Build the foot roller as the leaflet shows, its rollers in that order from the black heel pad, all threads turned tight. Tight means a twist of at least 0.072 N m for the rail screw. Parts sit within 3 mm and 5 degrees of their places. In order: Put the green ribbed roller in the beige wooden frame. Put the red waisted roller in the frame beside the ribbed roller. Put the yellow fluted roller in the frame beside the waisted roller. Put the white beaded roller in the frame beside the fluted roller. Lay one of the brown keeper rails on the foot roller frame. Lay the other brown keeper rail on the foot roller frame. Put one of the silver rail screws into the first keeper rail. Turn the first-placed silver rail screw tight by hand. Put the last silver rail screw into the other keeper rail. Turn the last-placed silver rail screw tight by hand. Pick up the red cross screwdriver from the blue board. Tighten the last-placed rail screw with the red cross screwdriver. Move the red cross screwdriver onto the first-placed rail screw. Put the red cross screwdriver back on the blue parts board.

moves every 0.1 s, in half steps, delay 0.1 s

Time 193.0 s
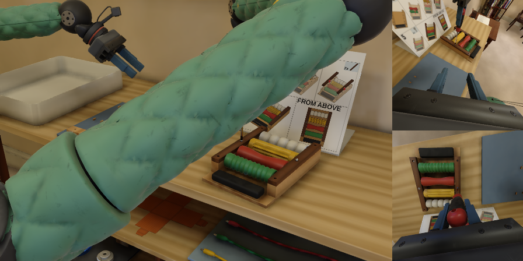C527 R533610514501600499413501548033e550530390 L463600525575564481476500403046e298581544

R499496498501532502500e505518513
R499496498501532502500e513530511
R501496497503534501500
R501496497503532501500
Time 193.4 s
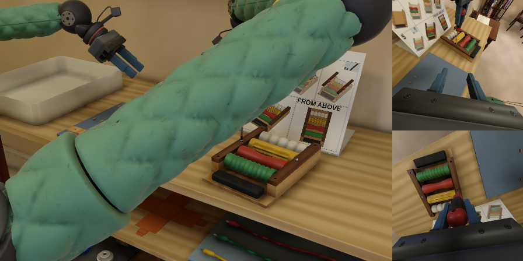C527 R533610514501600499427502568033e550531390 L463600525575564481476500403046e298581544

R499496498503528501500
R499496498503524501500
R499496498501520502500
R499496498501516502500
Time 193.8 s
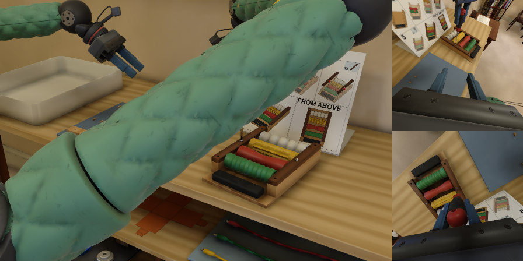C527 R533610514500600499442501582033e550530390 L463600525575564481476500403046e298581544

R499496498501512502500
R499496498503508501500
hold
hold
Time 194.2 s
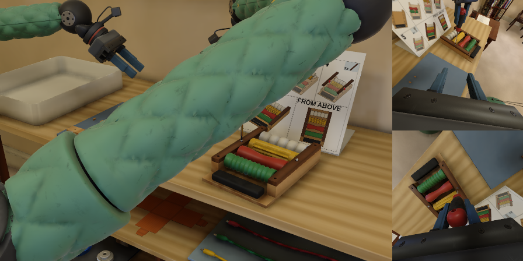C527 R533610514501600499449501586033e549529390 L463600525575564481476500403046e298581544

R499496498501508502500
R499496498501512502500
R499496498503510501500
hold
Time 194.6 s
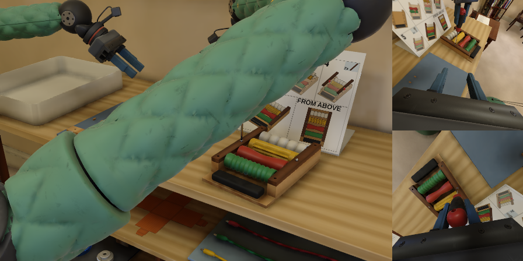C527 R533610514500600499452501588033e549529391 L463600525575564481476500403046e298581544

hold
R499498498
R499500498501504502500
R499500498501516502500e508522514
R499500498501532502500e514532513
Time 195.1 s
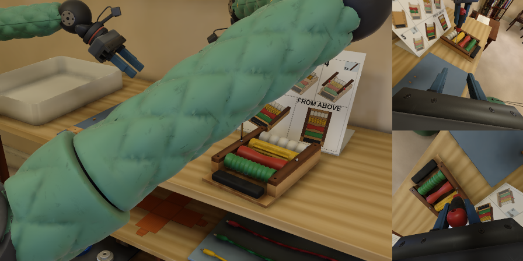C527 R533610514501600499454501589033e549529390 L463600525575564481476500403046e298581544

R501500497503538501500
R501500497503540501500
R501500497503540501500
R499500498501540502500
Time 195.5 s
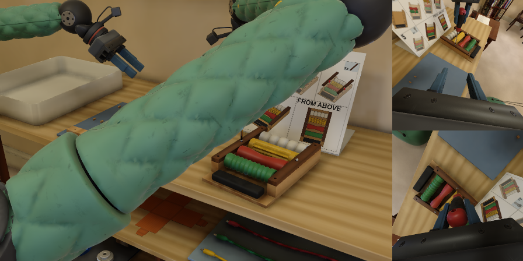C527 R533610514500600499476501597033e550531390 L463600525575564481476500403046e298581544

R500500500500536500500
R501500497500532500500e503516514
R501500497503528501500e510526510
R503500496503526501500e510524510
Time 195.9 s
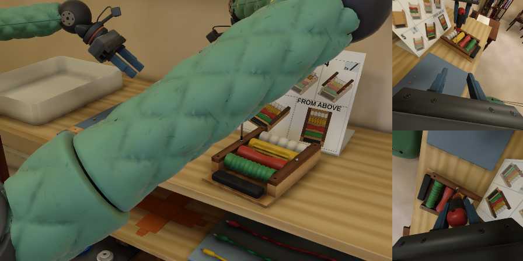C527 R533610514500600499500501600033e550530391 L463600525575564481476500403046e298581544

R501500497502520499500
R501500497502516499500
hold
hold
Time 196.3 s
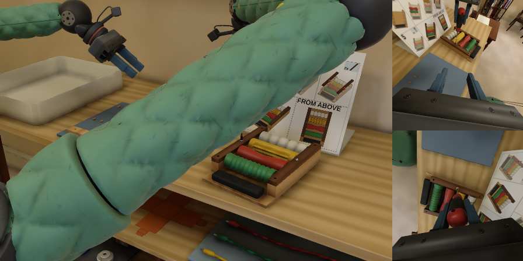C527 R533610514500600500512500599033e551532390 L463600525575564481476500403046e298581545

hold
R501500497500490500500
R501496497500476500500
R501478497502480499500
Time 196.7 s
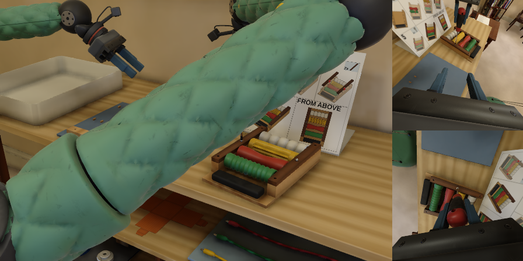C527 R533610514500600499510501600033e551532390 L463600525575564481476500403046e298581545

R503458496502488499500
R510460488500484500500
R516480480500474500500
R524492478500466500500
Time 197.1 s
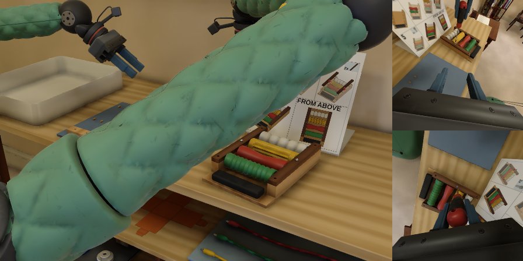C527 R534604513500600500496500600033e552532388 L463600525575564481476500403046e298581544

R528496476500464500500
R528498476500464500500
R525498475500464500500
R525496475500462500500
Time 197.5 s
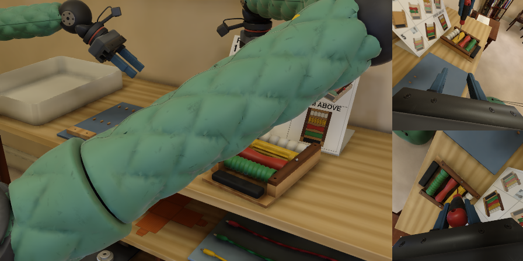C527 R540604509500600500470500595033e555535383 L464600525575564481476500403046e298581544

R526496477500464500500
R526498477500464500500e510516493
R526498477500464500500
R525498475500464500500
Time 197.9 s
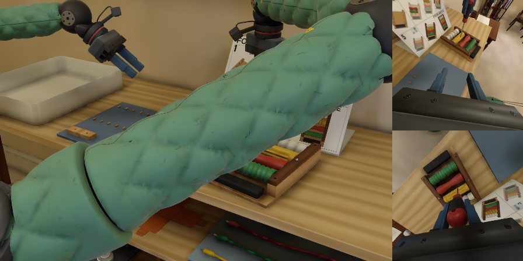C527 R546604504500600500445500583033e558539378 L464600525575564481476500403046e298581544

R525498475499464498500
R526498477502464499500
R524498478500464500500
R523498476500464500500
